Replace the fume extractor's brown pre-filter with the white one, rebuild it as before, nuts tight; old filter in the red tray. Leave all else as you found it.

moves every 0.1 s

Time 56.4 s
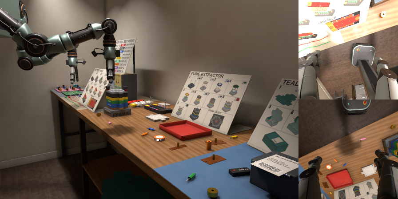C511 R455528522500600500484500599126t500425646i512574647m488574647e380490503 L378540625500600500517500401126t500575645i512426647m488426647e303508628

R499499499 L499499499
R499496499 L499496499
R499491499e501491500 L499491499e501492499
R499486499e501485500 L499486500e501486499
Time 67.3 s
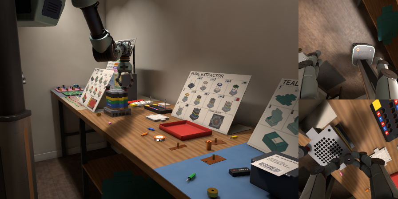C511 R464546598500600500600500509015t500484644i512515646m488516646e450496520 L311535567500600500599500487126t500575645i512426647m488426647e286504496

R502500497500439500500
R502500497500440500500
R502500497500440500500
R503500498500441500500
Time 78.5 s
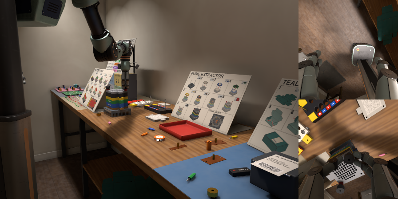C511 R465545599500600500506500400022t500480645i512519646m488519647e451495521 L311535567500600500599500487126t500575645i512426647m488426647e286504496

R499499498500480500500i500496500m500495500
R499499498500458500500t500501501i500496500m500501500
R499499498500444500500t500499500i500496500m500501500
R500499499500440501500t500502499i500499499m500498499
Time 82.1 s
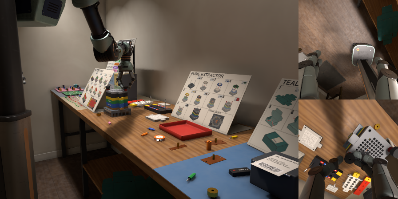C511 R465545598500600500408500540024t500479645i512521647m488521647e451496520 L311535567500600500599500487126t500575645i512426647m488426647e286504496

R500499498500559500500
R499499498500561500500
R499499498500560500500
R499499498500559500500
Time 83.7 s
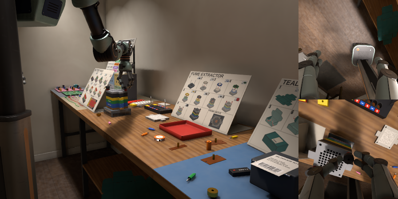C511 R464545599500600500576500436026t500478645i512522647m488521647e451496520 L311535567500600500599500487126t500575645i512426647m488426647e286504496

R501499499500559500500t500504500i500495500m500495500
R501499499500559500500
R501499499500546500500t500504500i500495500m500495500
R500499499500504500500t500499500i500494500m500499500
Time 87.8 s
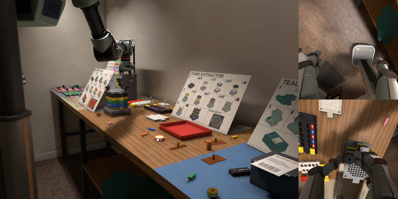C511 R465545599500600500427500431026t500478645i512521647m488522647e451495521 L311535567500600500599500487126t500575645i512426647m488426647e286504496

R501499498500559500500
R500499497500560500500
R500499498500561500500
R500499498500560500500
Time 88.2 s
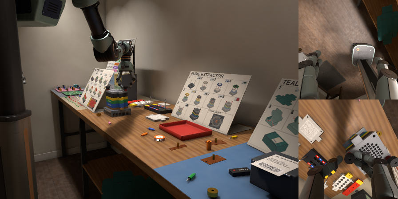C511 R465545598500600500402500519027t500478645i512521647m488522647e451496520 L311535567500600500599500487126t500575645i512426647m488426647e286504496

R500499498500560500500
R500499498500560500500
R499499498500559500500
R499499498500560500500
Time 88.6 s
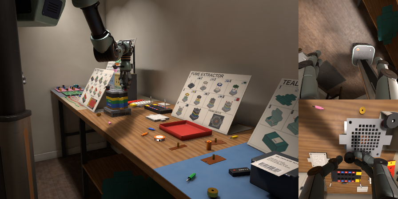C511 R465545598500600500450500587027t500478645i512522647m488522647e451496520 L311535567500600500599500487126t500575645i512426647m488426647e286504496

R499499498500560500500
R499499499500561500500
R499499499500560500500
R499499499500560500500
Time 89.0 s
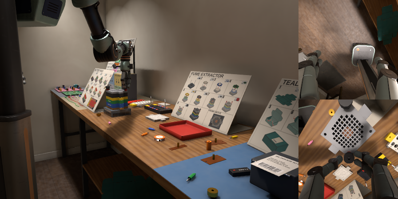C511 R465545598500600500524500597027t500478645i512522647m488522647e451496520 L311535567500600500599500487126t500575645i512426647m488426647e286504496

R499499499500559500500
R499499500500559500500
R500499500500559500500
R500499500500559499500
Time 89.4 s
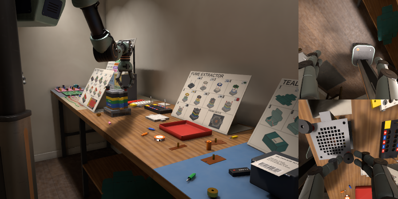C511 R464545598500600500593501536027t500478645i512522647m488522647e451496520 L311535567500600500599500487126t500575645i512426647m488426647e286504496

R500499500500559499500
R500499500501559500500
R500499500501560500500
R500499499500560500500
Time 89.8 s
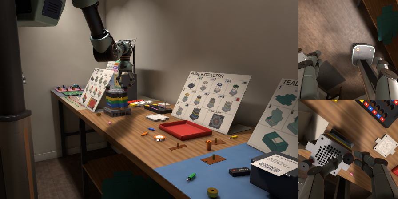C511 R464545599500600500589500455027t500478645i512522647m488522647e451496520 L311535567500600500599500487126t500575645i512426647m488426647e286504496

R500499500500561500500t500502500i500497499m500496499
R501499500500560500500t500504500i500495499m500494499
R501499499500558500500t500504500i500495500
R501499499500525500500t500504500i500496500m500499500
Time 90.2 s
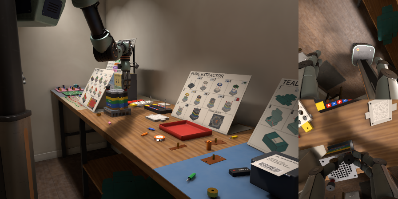C511 R464545599500600500523500403020t500481645i512518646m488518647e451496521 L311535567500600500599500487126t500575645i512426647m488426647e286504496

R500499499500479500500t500499500i500496500m500501500
R500499498500450500500t500503499i500499499m500497499
R499499498500441500500t500507497i500496498m500493498
R499499498500440500500t500511496i500495498m500491497
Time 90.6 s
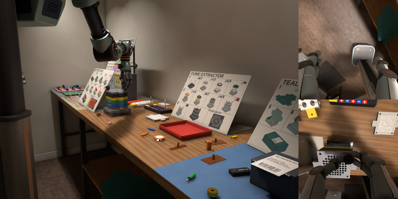C511 R464545599500600500568500427019t500481645i512516646m488518646e451496521 L311535567500600500599500487126t500575645i512426647m488426647e286504496

R499499497500441500500t500509497i500496499m500494498
R500499497500440500500i500496499m500493498
R500499497500441500500t500510497i500495499m500492498
R501499496500441500500t500512496i500493498m500491497
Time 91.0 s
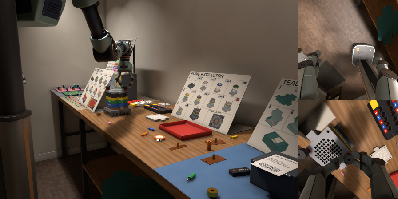C511 R464545599500600500600500503018t500482645i512516646m488517646e450496520 L311535567500600500599500487126t500575645i512426647m488426647e286504496

R501499496500440500500m500490497
R502499496500441500500t500512495
R502499497500442500500
R503499497500441500500
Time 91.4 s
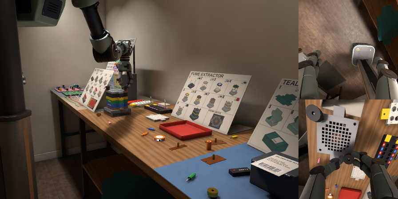C511 R464545598500600501563500578017t500482645i512516646m488517646e451496520 L311535567500600500599500487126t500575645i512426647m488426647e286504496

R503499497500441500500
R503499498500440500500
R504499498500441499500
R504499498500441499500
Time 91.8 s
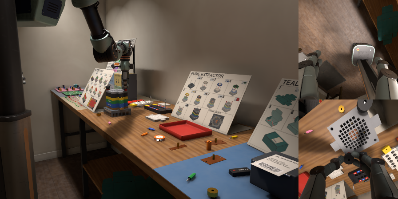C511 R464545598499600500494500600017t500482645i512516646m488518647e451496519 L311535567500600500599500487126t500575645i512426647m488426647e286504496

R504499499500440499500
R504499500499441500500
R503499500500440500500
R503499500500440500500
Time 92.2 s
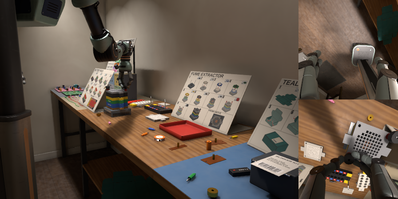C511 R464545598499600500414500551017t500483645i512516646m488518647e451496520 L311535567500600500599500487126t500575645i512426647m488426647e286504496

R503499500500441499500
R502499501500441499500
R501499501501440500500
R501498500500439500500
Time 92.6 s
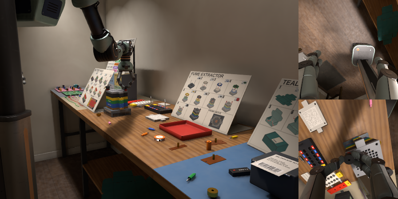C511 R465545598500600500405500469017t500483645i512516646m488518647e451496520 L311535567500600500599500487126t500575645i512426647m488426647e286504496

R501498500500441500500
R500498500500441500500
R500498500501452500500m500488496
R500498500501473500500
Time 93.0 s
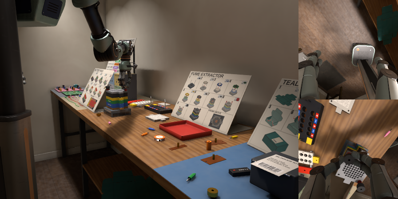C511 R465545599500600500456500410017t500483645i512516646m488518647e451495521 L311535567500600500599500487126t500575645i512426647m488426647e286504496

hold
Rt500507498i500495498m500491497
R500499499
hold
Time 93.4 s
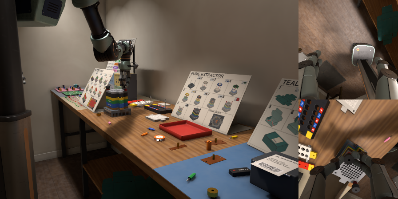C511 R465545599500600500463500407017t500482645i512516646m488518647e451495521 L311535567500600500599500487126t500575645i512426647m488426647e286504496

R500498499
R500493499
R500487499
R494486497
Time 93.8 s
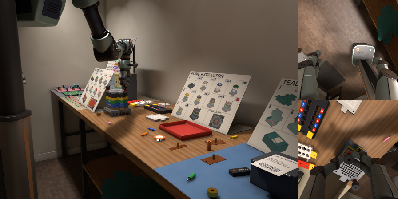C511 R465542599500600500463500407017t500482645i512516646m488518647e451495521 L311535567500600500599500487126t500575645i512426647m488426647e286504496

R486490493
R478495490
R473499489
R470502488
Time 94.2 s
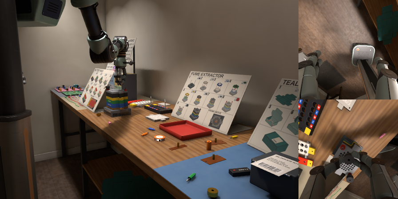C511 R457540596500600500463500407017t500482645i512515646m488518647e446498518 L311535567500600500599500487126t500575645i512426647m488426647e286504496

R471505488
R480511491
R491518495
R498518498
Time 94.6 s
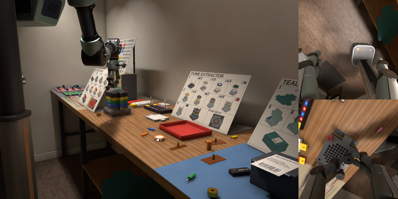C511 R448544592500600500463500407017t500482645i512515646m488518647e439501514 L310535567500600500599500487126t500575645i512426647m488426647e286504496

R500514499t500506498i500497499m500493498
Rt500502499i500499500m500497499
R501501499500501500500t500499500i500501500m500501500
Rt500498500i500502500m500502500
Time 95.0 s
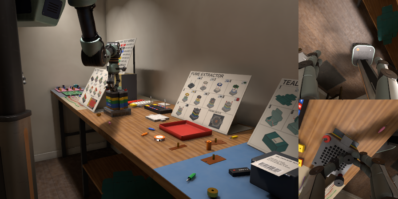C511 R448548592500600500462500407019t500481645i512516646m488518647e439501514 L311535567500600500599500487126t500575645i512426647m488426647e286504496

R500498499500500500500t500497500i500503500m500503500
R500492499500499500500t500496500i500504500m500504500
R500484499500501500500t500498500m500503500
R499479500500513500500t500499500i500503500
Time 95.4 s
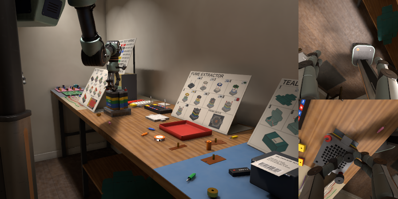C511 R448545592500600500462500407026t500477645i512520646m488522647e439501515 L311535567500600500599500487126t500575645i512426647m488426647e286504496

R498479501500528500500t500499500
R497485503500543500500
R497493503500553500500i500501501
R497499503500557500500
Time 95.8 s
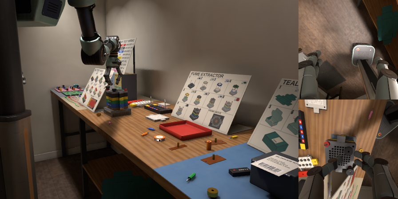C511 R447540594500600500425500433028t500476646i512521646m488523647e438500517 L311535567500600500599500487126t500575645i512426647m488426647e286504496

R496500503500559500500i500501500
R496499504500559500500
R496499504500558500500
R496499504500559500500
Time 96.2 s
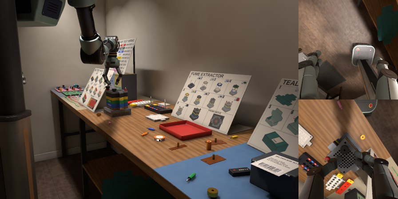C511 R445540596500600500403500522029t500476646i512522646m488523647e436499518 L311535567500600500599500487126t500575645i512426647m488426647e286504496

R496499503500558500500
R496499503501559500500
R496499503501558500500
R496499503500559500500
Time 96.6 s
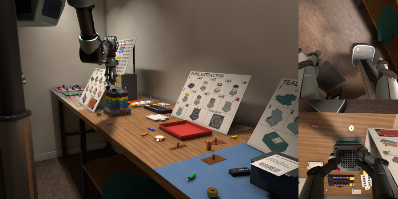C511 R443540598500600500452500588029t500476646i512522646m488523647e435498520 L311535567500600500599500487126t500575645i512426647m488426647e286504496

R496499503500558500500
R496499504500559500500
R496499504500558500500
R497499504500559500500
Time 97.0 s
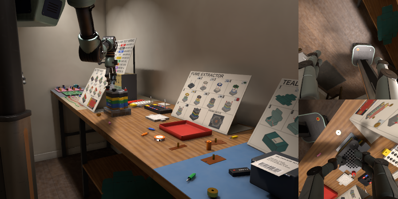C511 R442540600500600500532500595029t500476646i512522646m488523647e434496522 L311535567500600500599500487126t500575645i512426647m488426647e286504496

R497499503501560500500
R497499503501559500500
R496499503500558500500
R496499504500559500500
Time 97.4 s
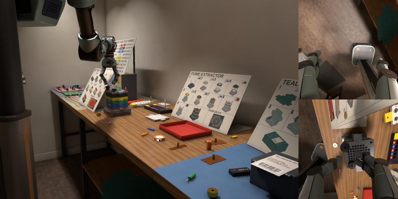C511 R440540601500600500593500537029t500476646i512522646m488523647e433495523 L311535567500600500599500487126t500575645i512426647m488426647e286504496

R496499504500558500500
R496499503500558500500
R496499503501558500500
R496499503501558500500
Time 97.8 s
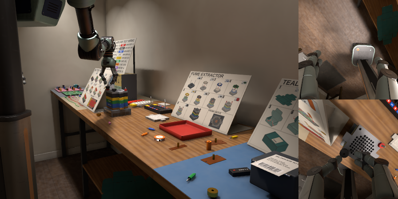C511 R438540603500600500590500456029t500476646i512522646m488523647e432494525 L311535567500600500599500487126t500575645i512426647m488426647e286504496

R496499503500558500500
R497499504500559500500
R497499503500556500500
R498499502500539500500
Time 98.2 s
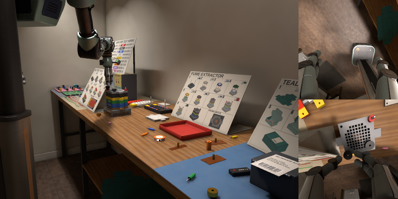C511 R436540605500600500528500404029t500476646i512522646m488523647e431493526 L311535567500600500599500487126t500575645i512426647m488426647e286504496

hold
hold
R500499498
hold
R500503498
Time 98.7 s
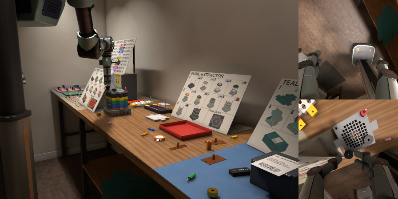C511 R436540606500600500515500401029t500476646i512522646m488523647e431492527 L311535567500600500599500487126t500575645i512426647m488426647e286504496

R500507499
R500511499
R501512499t500503500i500497500m500496500
R501511498t500505500i500491500m500494500
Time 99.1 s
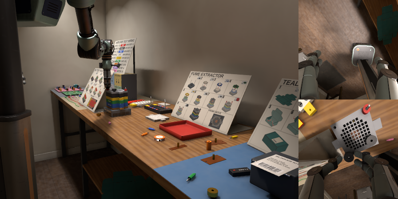C511 R436545606500600500516500401026t500478645i512521646m488521647e431493526 L311535567500600500599500487126t500575645i512426647m488426647e286504496

R500507498t500505500i500496500
R500503499t500505500i500495500m500494500
R500500499501498500500t500502500i500501500m500495500
R500500499500479500500t500507497i500494498m500495498
